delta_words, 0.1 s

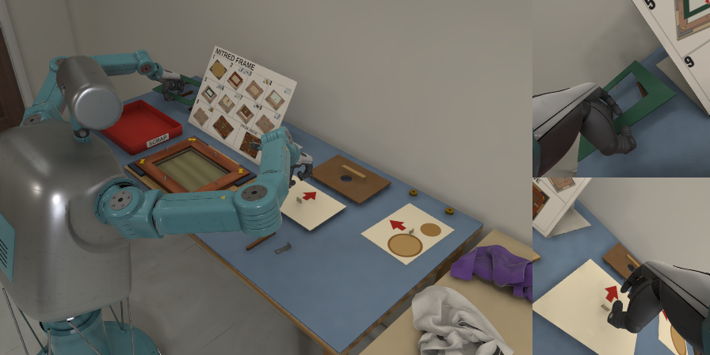R 96 893 1217, -1 100 1, 73 0 68, 10, tips 18 29 106, 18 65 108, 6 43 74. L -351 923 1825, 7 100 6, -57 9 -82, 15, tips 18 -25 107, 17 -66 109, 6 -44 63. Base. Camera 973, 0 58 81, 100 0 0

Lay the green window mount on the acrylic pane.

R right 0 close 1t500500500i500500500m500500500 L left 22 up 30 near 20 tipaway 0 close 15t499497499i501506497m500500500 B500500500
